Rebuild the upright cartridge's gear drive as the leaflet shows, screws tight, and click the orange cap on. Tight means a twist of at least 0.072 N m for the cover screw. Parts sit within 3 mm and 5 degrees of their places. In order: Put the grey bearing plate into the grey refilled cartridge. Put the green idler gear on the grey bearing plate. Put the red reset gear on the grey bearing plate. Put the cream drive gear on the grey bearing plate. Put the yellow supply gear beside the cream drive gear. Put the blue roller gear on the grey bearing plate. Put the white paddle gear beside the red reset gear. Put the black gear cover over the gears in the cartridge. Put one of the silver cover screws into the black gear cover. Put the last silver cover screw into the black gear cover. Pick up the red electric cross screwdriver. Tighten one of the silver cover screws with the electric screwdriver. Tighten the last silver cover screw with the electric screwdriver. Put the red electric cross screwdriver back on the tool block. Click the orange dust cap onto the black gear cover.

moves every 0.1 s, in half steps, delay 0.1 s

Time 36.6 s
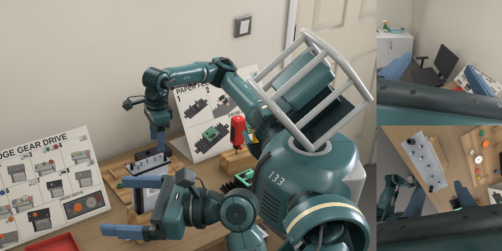C531 R479718585500600500465500594060e529683638 L470646427402511519518493598110e544705386

R475512529499506510497
R458524551498510520500
R444534567497512529494
R437542576498514532500
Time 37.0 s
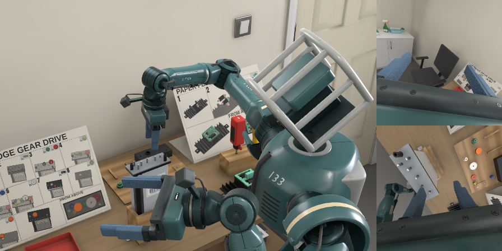C531 R472722592490599499470498595053e532685640 L470646427402511519518493598110e544705386

R437546576500516532495
R439552574500516530500
R442560570499514528494
R446566567499514524500
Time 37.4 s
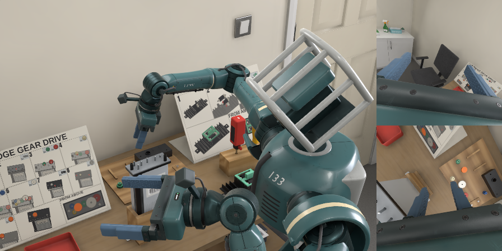C531 R459732608468595500482493598042e541691644 L470646427402511519518493598110e544705386

R449572563499514522495
R454578556496514521500
R460584549496514517494
R465590543494514513500
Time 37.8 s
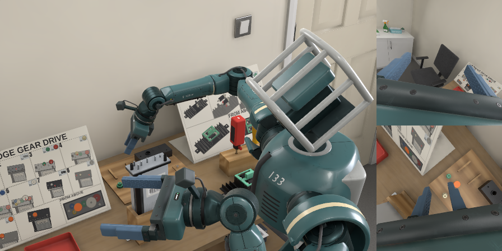C531 R448750622454589503494493600029e544695645 L470646427402511519518493598110e544705386

R470594536493516511496
R477596527493516509500
R484596518493514507500e471510493
R489590511495512507500e469508490
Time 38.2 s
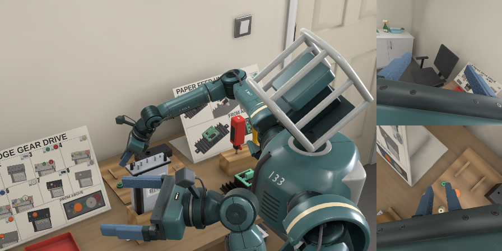C531 R443770628449586504505498600025e540697643 L470646427402511519518493598110e544705386

R493578507497510506500
R496558502
R498534502498504502500
R500514500
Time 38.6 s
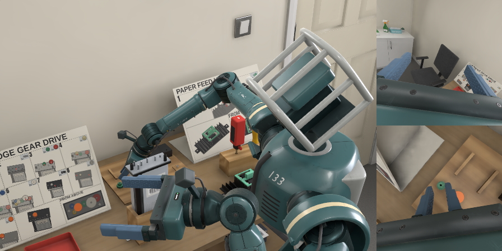C531 R442783629447584505510500599025e535699642 L470646427402511519518493598110e544705386

hold
hold
R496504500
R490510503
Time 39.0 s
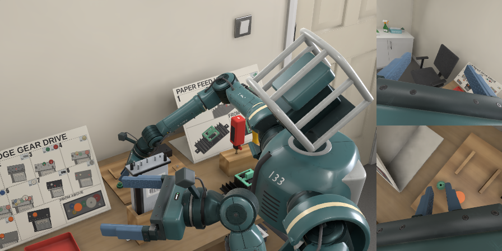C531 R442783629447584506511500599025e535699642 L470646427402511519518493598110e544705386

R484520504
R482526502500500498500
R486524502
R492520501
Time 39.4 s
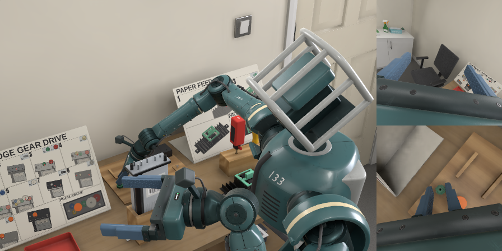C531 R439788630447585505511500599025e530701639 L470646427402511519518493598110e544705386

R498516502
R498512500
hold
hold
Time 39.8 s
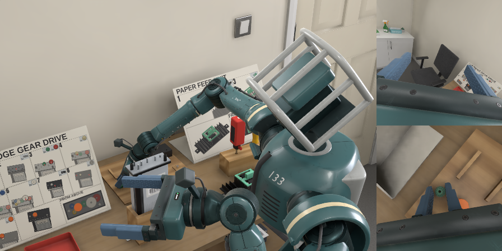C531 R438791630447585506511500599025e528702638 L470646427402511519518493598110e544705386

hold
R502500500500500500475
hold
R500500500
hold
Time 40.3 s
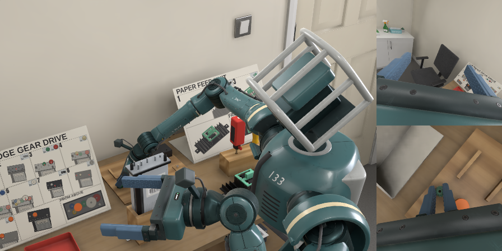C531 R439791630447585506511500599012e529701639 L470646427402511519518493598110e544705386

hold
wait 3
R500490500
R502476498
R503448496
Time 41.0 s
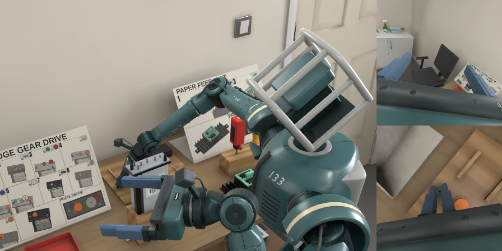C531 R438789630447585506511500599011e529701639 L470646427402511519518493598110e544705386

R507422489500498500500
R512406480500496500500
R517400472500496500500
R522402463500496500500
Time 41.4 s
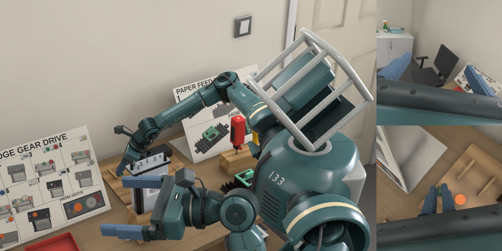C531 R440773627447585505509500600011e535698642 L470646427402511519518493598110e544705386

R527404456500496500500
R530408450500496500500
R532412446500496500500
R535416441500496498500
